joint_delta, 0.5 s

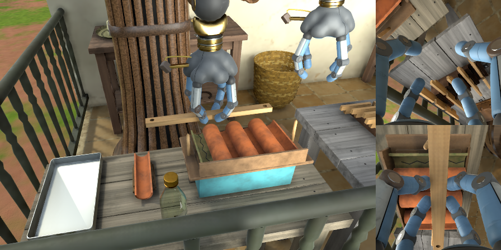R joints -80 43 83 77 -43 -80 -130, 603 119 225, 8 0 -100, -70 71 -5, 35, tips 0 -28 178, 27 2 177, 2 27 178, -26 -2 177. L joints 23 4 3 107 -2 -106 -19, 527 466 282, 5 7 -100, -99 -12 -6, 80, tips 0 50 179, 49 0 179, 0 -50 179, -50 0 179. Torso joints 625. Camera 1202 -33 655, -79 12 -60, 17 99 -3

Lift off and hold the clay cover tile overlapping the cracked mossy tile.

R453427580645576430390485t500511494i485490492m493484492r514507493 L460486461490502525481501t500499499i500500500m500499500r499500500
